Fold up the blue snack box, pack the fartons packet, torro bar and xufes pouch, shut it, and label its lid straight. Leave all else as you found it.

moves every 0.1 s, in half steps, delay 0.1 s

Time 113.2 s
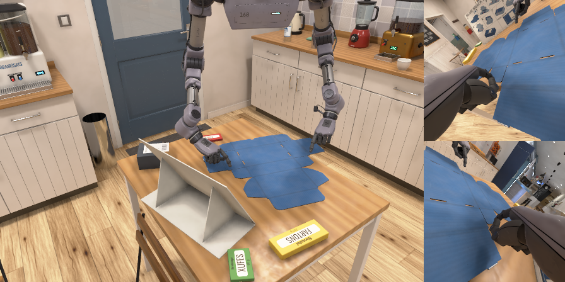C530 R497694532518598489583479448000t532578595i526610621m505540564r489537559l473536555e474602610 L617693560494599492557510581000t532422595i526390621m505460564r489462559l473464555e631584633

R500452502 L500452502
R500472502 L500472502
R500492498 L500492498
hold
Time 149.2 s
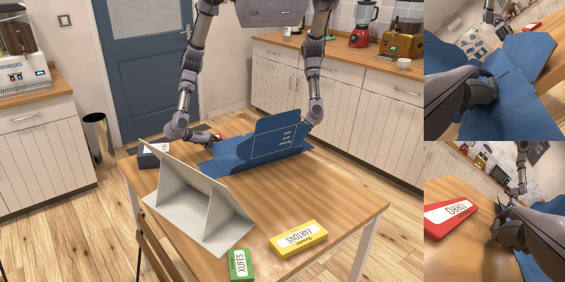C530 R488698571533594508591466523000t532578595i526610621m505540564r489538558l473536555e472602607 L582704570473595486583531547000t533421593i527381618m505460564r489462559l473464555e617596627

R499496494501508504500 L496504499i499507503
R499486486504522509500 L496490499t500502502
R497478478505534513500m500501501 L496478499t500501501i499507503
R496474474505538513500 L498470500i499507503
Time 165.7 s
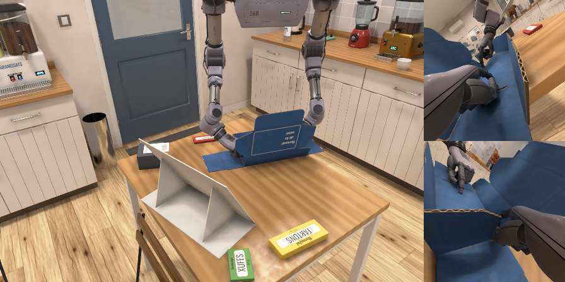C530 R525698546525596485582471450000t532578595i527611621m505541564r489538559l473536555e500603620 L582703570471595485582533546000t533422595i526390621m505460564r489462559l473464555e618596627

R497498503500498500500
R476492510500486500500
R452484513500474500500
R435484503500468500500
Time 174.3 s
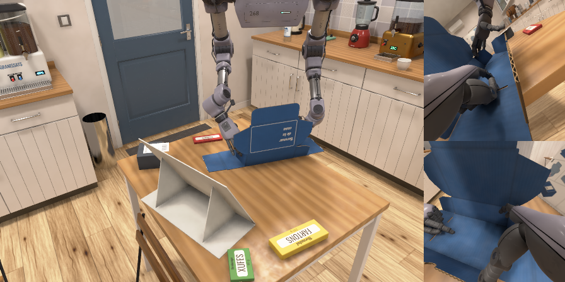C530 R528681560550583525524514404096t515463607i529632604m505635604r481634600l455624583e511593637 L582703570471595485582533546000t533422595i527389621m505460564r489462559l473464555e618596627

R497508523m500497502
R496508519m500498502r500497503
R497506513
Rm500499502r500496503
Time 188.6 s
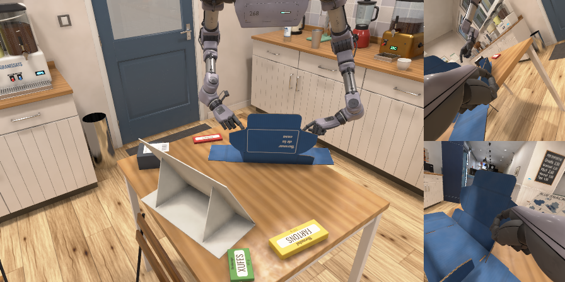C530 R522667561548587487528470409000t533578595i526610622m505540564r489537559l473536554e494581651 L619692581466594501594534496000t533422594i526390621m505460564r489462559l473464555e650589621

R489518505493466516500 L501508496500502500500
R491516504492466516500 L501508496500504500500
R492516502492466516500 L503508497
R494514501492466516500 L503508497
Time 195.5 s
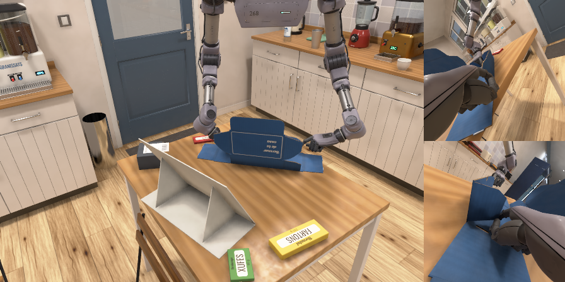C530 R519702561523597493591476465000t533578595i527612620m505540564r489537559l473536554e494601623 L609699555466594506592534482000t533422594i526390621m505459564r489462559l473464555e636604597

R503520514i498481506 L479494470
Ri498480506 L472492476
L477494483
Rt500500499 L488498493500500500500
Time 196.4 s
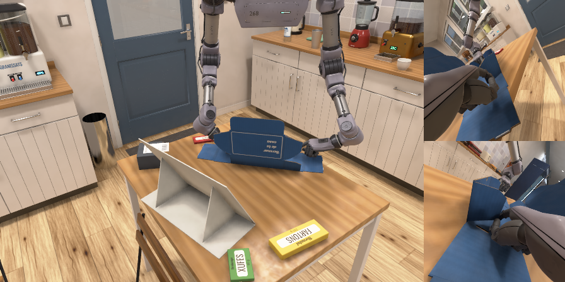C530 R519702561524597493590475465000t533578594i527611621m505540564r489537559l473536554e494601622 L603699547467594509591534476000t533422594i526391622m505459564r489462559l473464555e630606589

Rt500501500 L442492489i500498499
L436496499i500499500
L438500517
Ri498479505 L444502532i500499500
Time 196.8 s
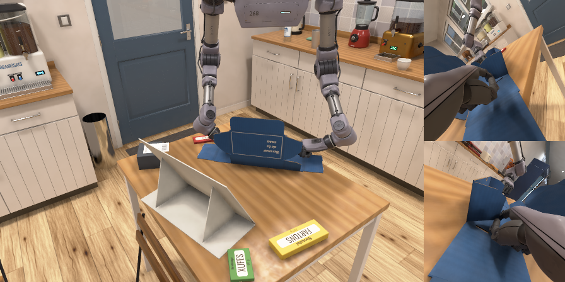C530 R519702561524597493590475466000t533578594i527611621m505540564r489537559l473536554e494601622 L593698545467594509591534476000t533422594i526391621m505459564r489462559l473464555e623607590

L453506546i500498499
Ri498478505 L464510556i500497499
L480510548
L492504529
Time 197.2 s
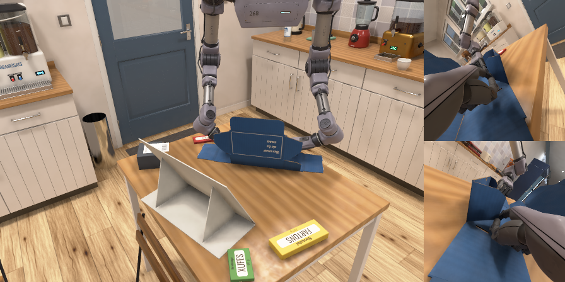C530 R519702561524597493591475466000t533578594i527611621m505540564r489537559l473536554e494601622 L583699552467594509591534476000t533422594i526390621m505459564r489462559l473464555e615607597

Ri498478505
hold
Rt500499500i498478505
hold
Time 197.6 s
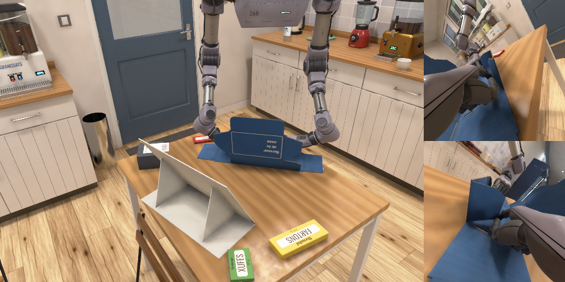C530 R519702561524597493590475466000t533578594i526611621m505540564r489537559l473536554e494601622 L581699555467594509591534476000t533422594i527389621m505459564r489462559l473464555e614607599

L513498487
L534492453
Ri498477505 L560490439i500501500
L581492452
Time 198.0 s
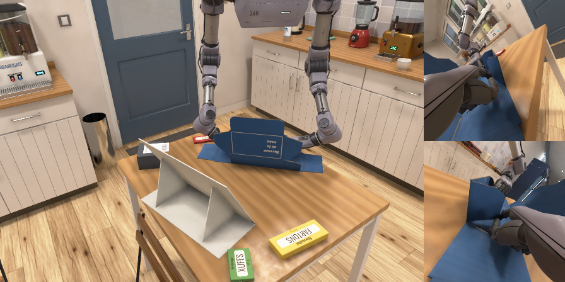C530 R519702561524597493590475465000t533578594i527611621m505540564r489537559l473536554e494601622 L584699551467594509591534476000t533422594i527388621m505459564r489462559l473464555e616607596

L589500460500496498500
Rt500501500 L585502441499488494500
L569504418498480492500
L559502410500478490500
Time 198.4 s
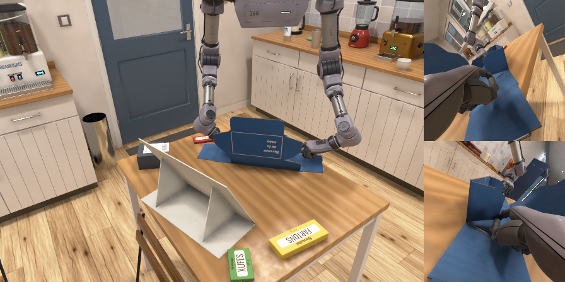C530 R519702561524597493590475465000t533577594i526610621m505540564r489537559l473536554e494601622 L601698540468594507592533479000t533422594i526390621m505459564r489462559l473464555e628607586

Ri498477506 L537500405500476490500
L508498395497476488500
L471498419498480490500
L439498461498486492500
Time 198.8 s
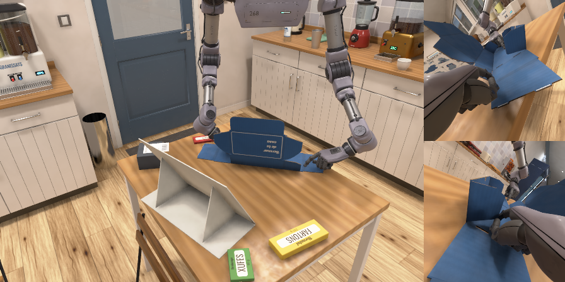C530 R519702561524597493590475466000t533578594i526610621m505540564r489537559l473536554e494601622 L608698519474597502596526495000t533422594i526390621m505459564r489462559l473464555e631606572

L437500496499490496500
L463502509
hold
hold
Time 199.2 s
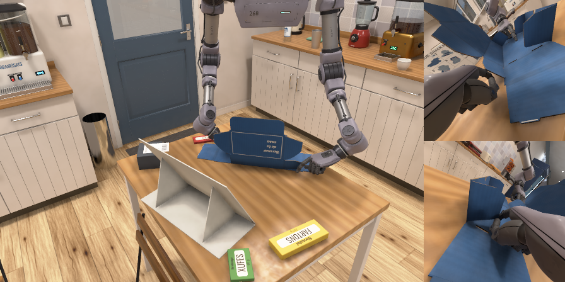C530 R519702561524597493590475466000t533578594i527611621m505540564r489537559l473536554e494601622 L598698513477597499597523502000t533422594i526390621m505459564r489462559l473464555e624607573

Li500500501
L506502517
L512506542
Ri498476505 L512504561500498502500
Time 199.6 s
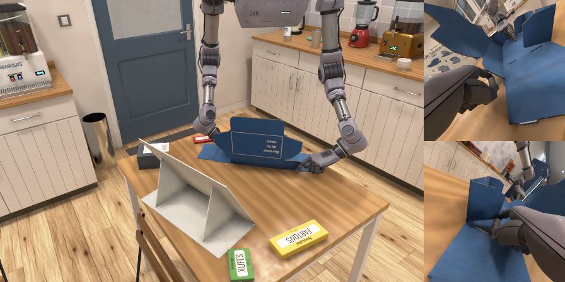C530 R519702561524597493591475466000t533578594i527611621m505540564r489537559l473536554e494601622 L598698515477597499597523502000t533422594i526390622m505459564r489462559l473464555e624607574

L507496564501494506500i500501500
L499488558500490508500i500501500
L492488553498490509500
L490492544500492508500i500499499
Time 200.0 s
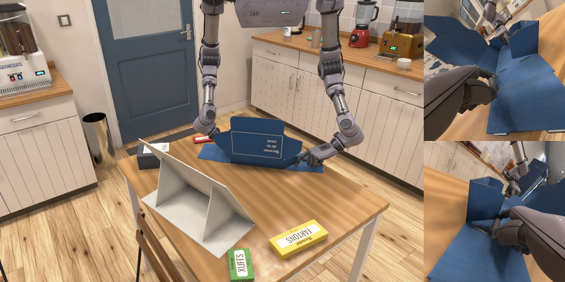C530 R519702561524597493590475466000t533578594i526610621m505540564r489537559l473536554e494601622 L599697527473596498596527507000t533422594i526391622m505459564r489462559l473464555e627607587

Rt500499500 L493496524i500498499
hold
Li500497499
hold
Rt500501500
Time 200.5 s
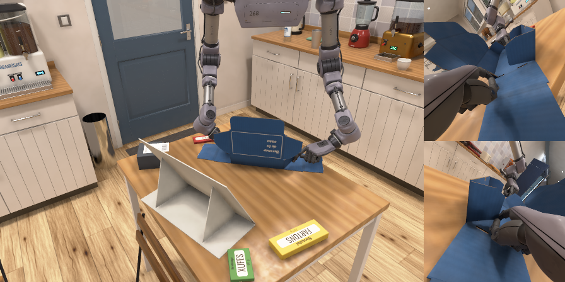C530 R519702561524597493590475466000t533577594i526610621m505540564r489537559l473536554e494601622 L597696530471596497595530510000t533422594i526391622m505459564r489462559l473464555e628606593

Ri498477505 Li500497499
Li500497498
L500500502
hold
Li500499499
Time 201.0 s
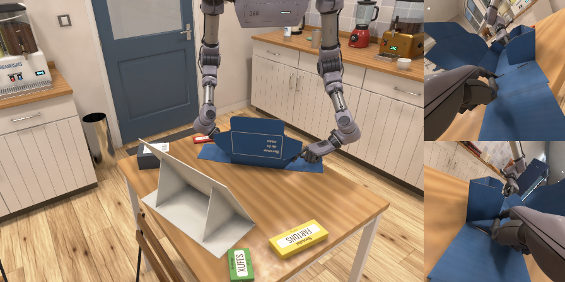C530 R519702561524597493590475466000t533578594i526610621m505540564r489537559l473536554e494601622 L597696530471596497595530510000t533422594i526390621m505459564r489462559l473464555e628606593

Li500498500
L498500509500498500500
L486496526500492500500
Ri498478505 L468492547500484500500i500499500
L453494554500474500500
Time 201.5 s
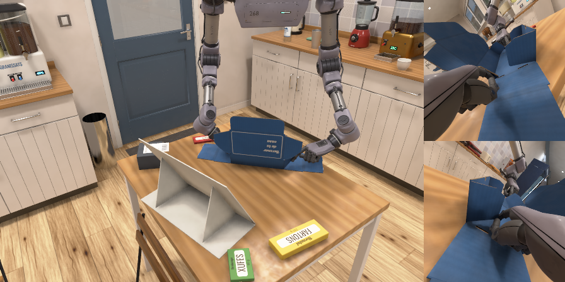C530 R519702561524597493590475466000t533578595i526610621m505540564r489537559l473536554e494601622 L596696532471596496595530512000t533422594i527389621m505459564r489462559l473464555e627606595

L444498548500468500500
L438502535500466500500
L435508521500466500500i500499499
L439514504500468500500
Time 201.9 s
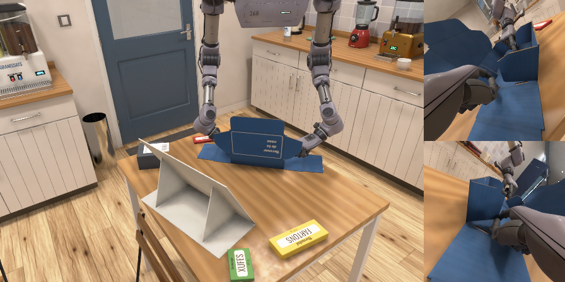C530 R519702561524597493590475466000t533578594i526610621m505540564r489537559l473536554e494601622 L585695540472596491590530531000t533422594i527389621m505459564r489462559l473464555e619604610

L445518492500470500500i500500499
L467512491500482498500
hold
Li500501500
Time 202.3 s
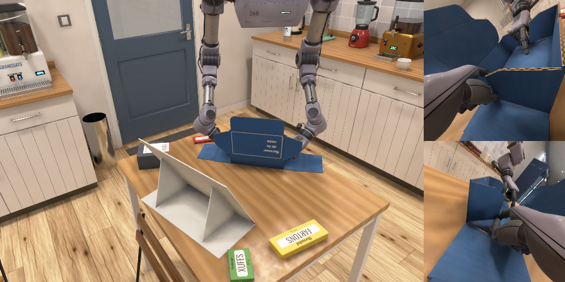C530 R519702561524597493590475466000t533578594i526610621m505540564r489537559l473536554e494601622 L574698539474596486582529548000t533422594i526390621m505459564r489462559l473464555e608603613

Li500501501
hold
L507500504500502500500
L527492510500512500500i500499500
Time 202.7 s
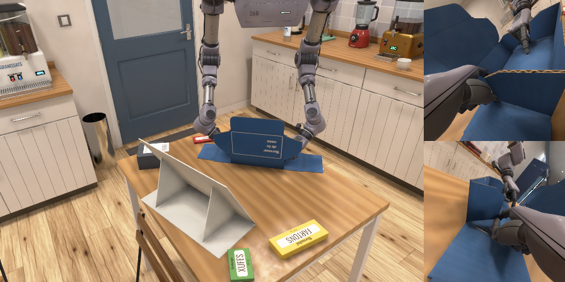C530 R519702561524597493590475466000t533578594i526610621m505540564r489537559l473536554e494601622 L574698539475596485583529548000t533422594i526391621m505459564r489462559l473464555e607603613

L549484515500524500500i500498500
L565484507500532500500
Ri498477505 L568490494500536500500
L570498475500538500500
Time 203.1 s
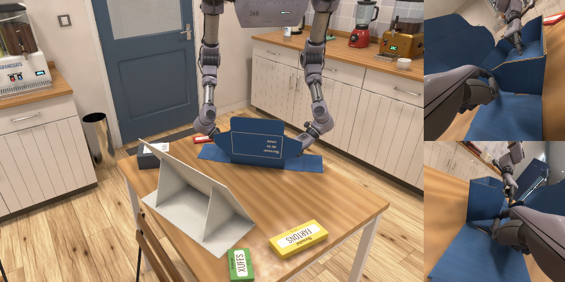C530 R519702561524597493590475466000t533578594i526610621m505540564r489537559l473536554e494601622 L582695541473596489589529536000t533422594i527389621m505459564r489462559l473464555e616603613

Rt500499500 L564502466501538498500i500501500
L548502476502534491500
L530502497502532483500
L519504510501532479500
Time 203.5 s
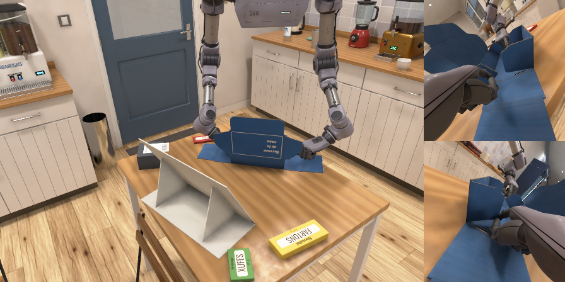C530 R519702561524597493590475466000t533578594i526610621m505540564r489537559l473536554e494601622 L594695535473596496596527511000t533422594i526390622m505459564r489462559l473464555e626606600

L516502508501530479500
Rt500501500 L512500505501520485500
hold
Ri498477506 L501502506
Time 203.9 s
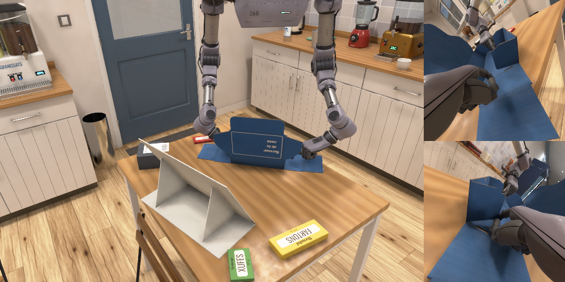C530 R519702561524597493590475466000t533578594i526610621m505540564r489537559l473536554e494601622 L598695536485599500599515492000t533422594i526390622m505459564r489462559l473464555e622607597

L501502504502500500500
hold
hold
hold
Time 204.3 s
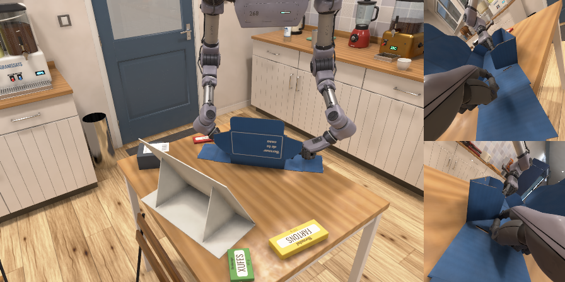C530 R519702561524597493590475466000t533578594i526611621m505540564r489537559l473536554e494601622 L598696537486599501599514492000t533422594i526390622m505459564r489462559l473464555e622607597

R500522510 L503500503 B500500499
R500522508503496514500 L503500503500498500500 B499501496
R501522504503494514500 L505500505500496500500 B498502492
R500522500503492514500 L507500504500494500500 B497503489
R501522498503492514500 L508500506500494500500 B497503486
R501522496503490514500i498476505 L508500506500494500500 B497504483
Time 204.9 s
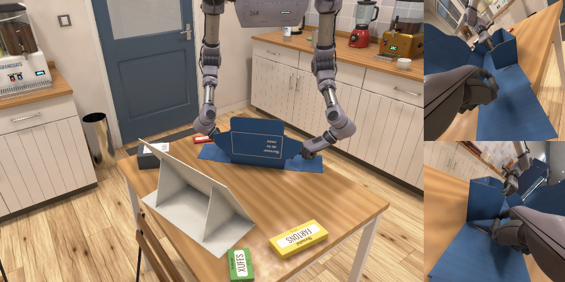C530 R519702561524597493591475466000t533578594i527611621m505540564r489537559l473536554e495602623 L598696537486599501599514492000t533422594i526390622m505459564r489462559l473464555e623606597

R501522494503490512500 L508500506500492500500 B496505481
R500522490503490512500 L510500506500492500500 B495505480
R500522490503488514500 L510502508500490500500 B495505478
R499522488505488513500 L510502506500490500500 B495506477
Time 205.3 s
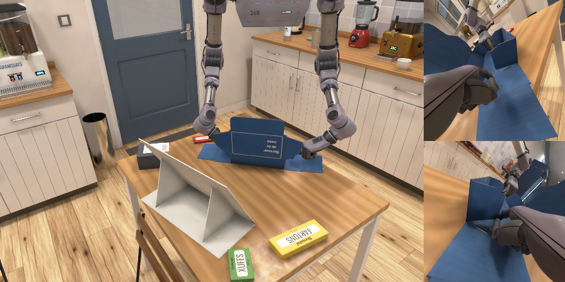C530 R519702561525597493591474466000t533578594i526610621m505540564r489537559l473536554e498604623 L598695537486599501599514492000t533422594i526390622m505459564r489462559l473464555e627606597

R501520487505488513500 L510500506500490500500 B495506476
R501520487503488514500 L510500506500490500500 B494506476
R501522487503488514500 L510500508500490500500 B495505477
R500522490503488514500 L510500508500492500500 B495506478
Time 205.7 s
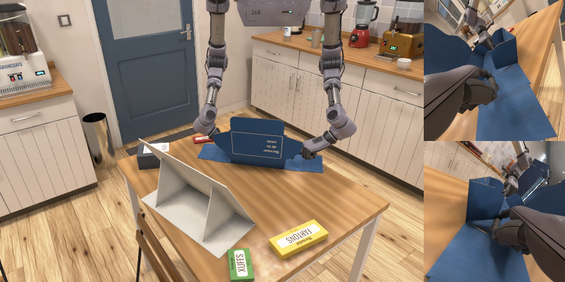C530 R519702560524597493591475467000t533578594i526610621m505540564r489537559l473536554e503605623 L598696537486599501599514493000t533422594i526390622m505459564r489462559l473464555e631605597

R500522490503490514500 L510500506500492500500 B495505478
R500522492503490514500 L507500504500492500500 B495505480
R501522494503490514500 L506500507500492500500 B496504482
R501522496503492514500 L508500506500494500500 B497504484
